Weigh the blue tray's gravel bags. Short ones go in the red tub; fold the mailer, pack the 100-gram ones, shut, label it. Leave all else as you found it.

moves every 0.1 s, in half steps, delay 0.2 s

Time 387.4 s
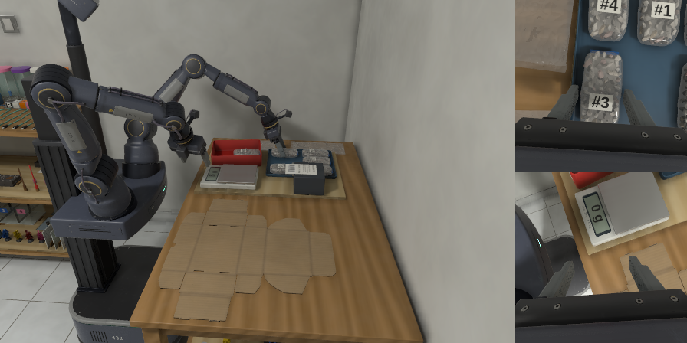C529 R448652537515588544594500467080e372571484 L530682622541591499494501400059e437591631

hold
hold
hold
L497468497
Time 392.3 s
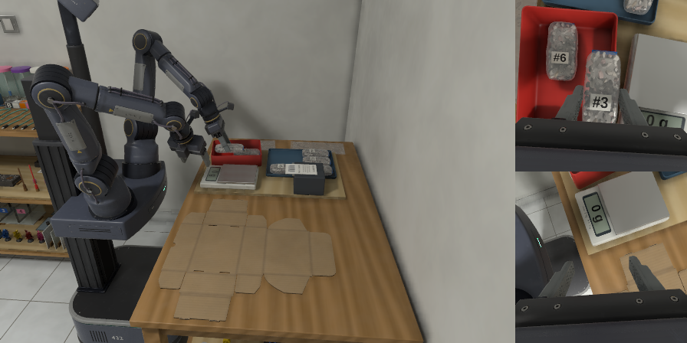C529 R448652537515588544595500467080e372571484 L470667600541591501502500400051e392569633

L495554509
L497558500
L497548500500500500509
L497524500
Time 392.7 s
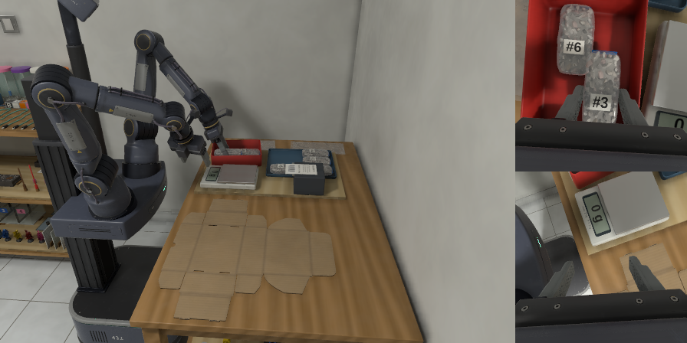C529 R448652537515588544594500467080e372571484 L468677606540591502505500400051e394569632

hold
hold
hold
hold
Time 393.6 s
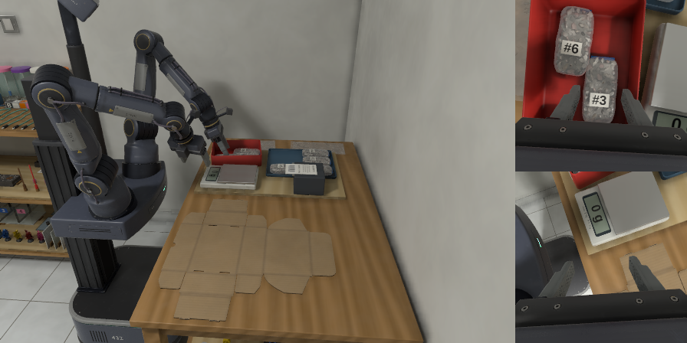C529 R448652537515588544595500467080e372571484 L469673606540591502505500400060e393569633

L590486465497504495500
L597498463495504496500
L596498464494504495500
L596498464495504493500
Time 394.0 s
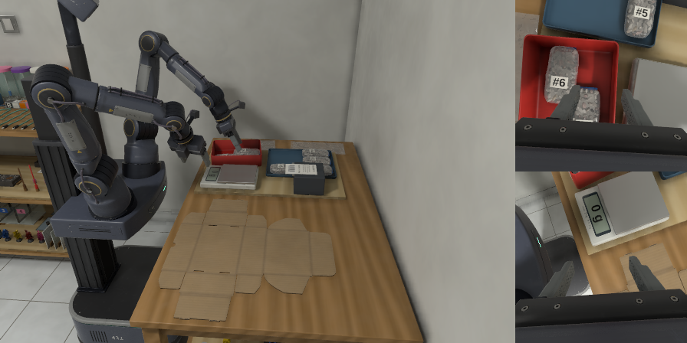C529 R448652537515588544594500467080e372571484 L485666599543590499502498400060e399569629

L597498463495504493500
L598498461495504493500
L597498463495504496500
L594500469495504496500
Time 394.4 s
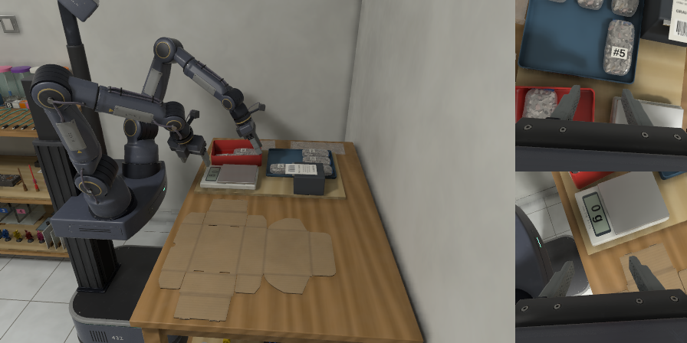C529 R448652537515588544594500467080e372571484 L506666591546589494499494400060e415574622

L600504474497504495500
L599506481
L598508485
L600510489
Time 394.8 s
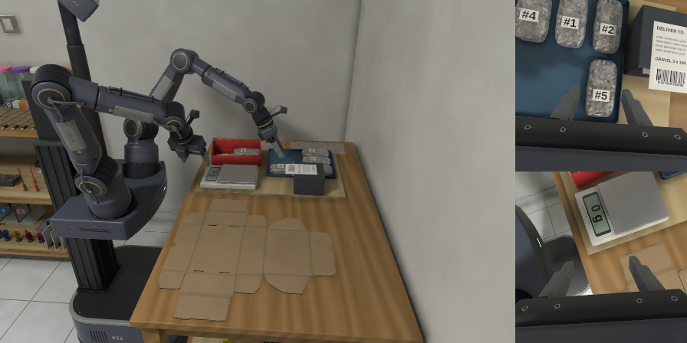C529 R448652537515588544594500467080e372571484 L528667584547588491496492400060e430583616

L599510491
L589508493
L580506494
L563504495
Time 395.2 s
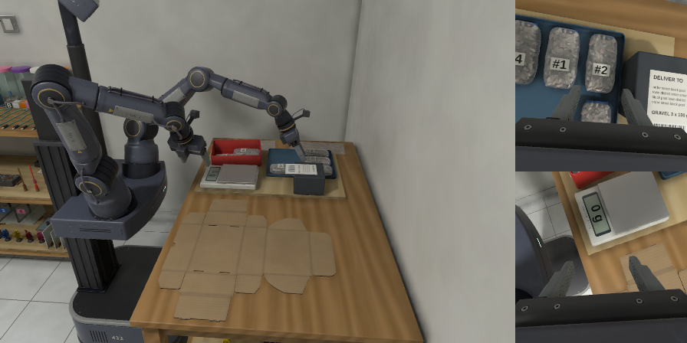C529 R448652537515588544594500467080e372571484 L549670582547588491496492400060e446599611

L535502496
hold
hold
hold
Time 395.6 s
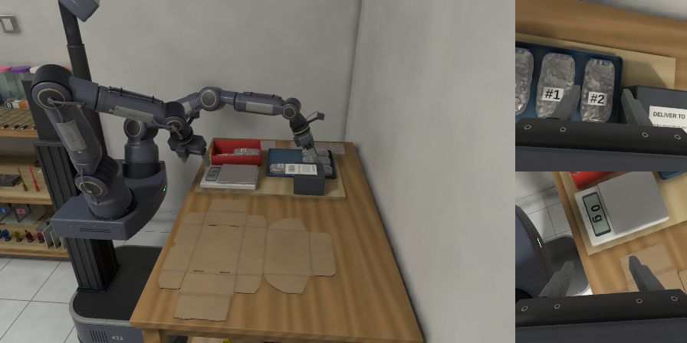C529 R449652537515588544594500467080e372571484 L560671581547588491496492400060e456616605

hold
L500522503498502499500
L502546504498506499500
L500558503
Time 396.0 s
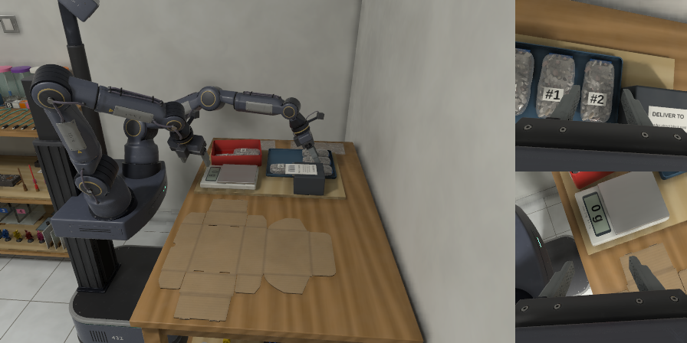C529 R448652537515588544594500467080e372571484 L560671581548587491496492400060e456616605

L499554502
L497532500
L497508500
hold
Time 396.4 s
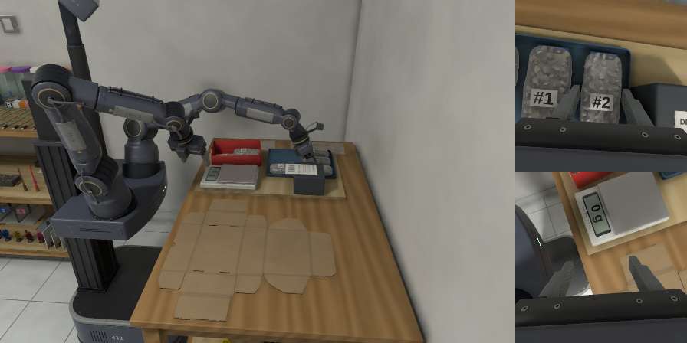C529 R448652537515588544594500467080e372571484 L560683581548587489493491401060e457619607

L497498500500500500488
hold
L499498502
hold
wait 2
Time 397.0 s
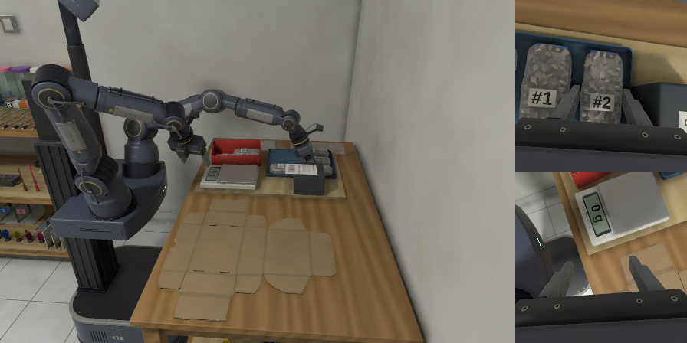C529 R448652537515588544594500467080e372571484 L560683581548587489493491401057e457619607

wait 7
L497492500
L497462500
L494430500
L477418501
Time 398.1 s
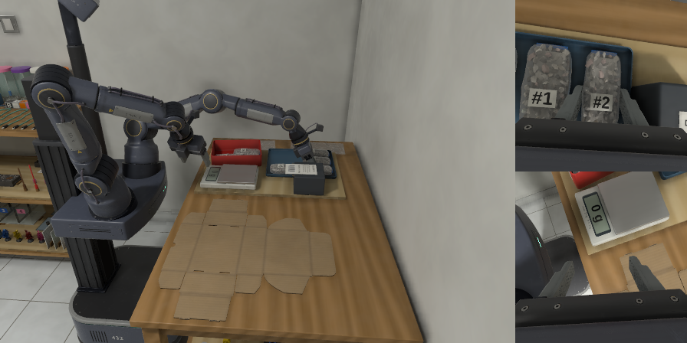C529 R448652537515588544594500467080e372571484 L560683581548587489493491401052e457619607

L458428503
L435454507
L415482508
L403496510
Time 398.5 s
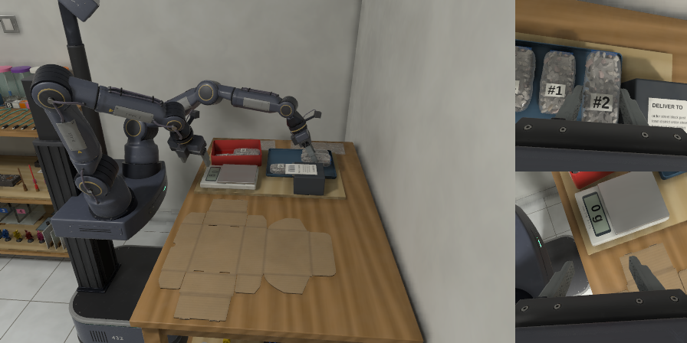C529 R448652537515588544595500467080e372571484 L556668581548587489493491401052e452609608

L396498509
L396500507
L394500500e435444520
L397500487e438452512
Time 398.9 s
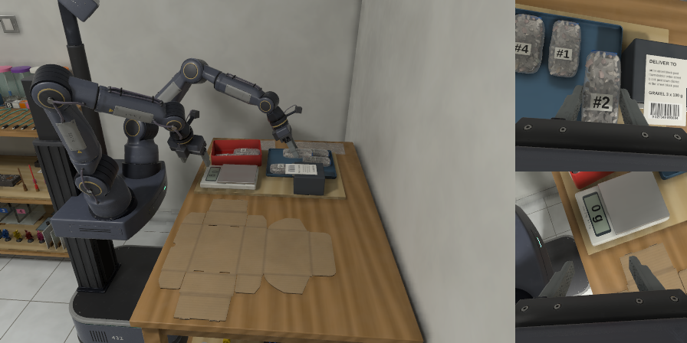C529 R448652537515588544595500467080e372571484 L537666583549587489493491401052e438590614

L401500474
L401500464
L404498461
L404500458
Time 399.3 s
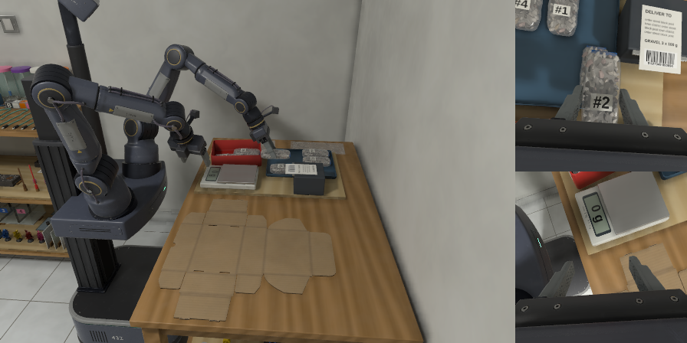C529 R448652537515588544595500467080e372570484 L515666581548587489493491401052e424578617

L408500459
L410506460
L418516465
L445534478
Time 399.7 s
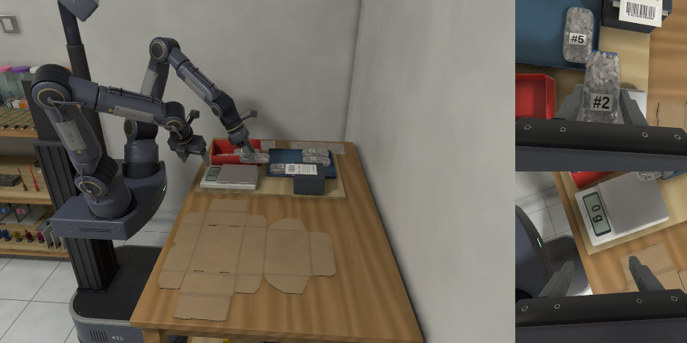C529 R448652537515588544595500467080e372570484 L495666572548587489493491401052e411572614

L471550488500500500514
L488540495
hold
hold
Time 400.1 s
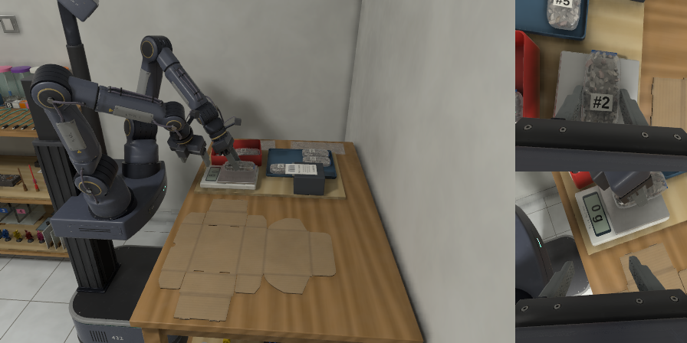C529 R448652537515588544595500467080e372570484 L482673567548587489493491401052e407570608

hold
hold
hold
hold
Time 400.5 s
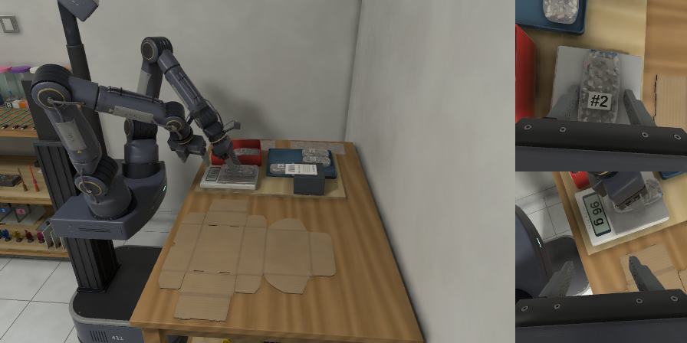C529 R448652537515588544594500467080e372570484 L482675566548587489493491401066e407571607

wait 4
L499500502500500500483
hold
hold
L497498500
hold
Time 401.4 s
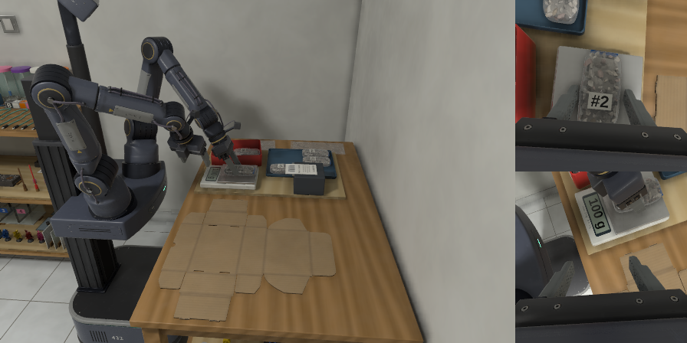C529 R448652537515588544594500467080e372570484 L482675566548587489493491401066e408571607

hold
L503488503
L512458511
L527440524
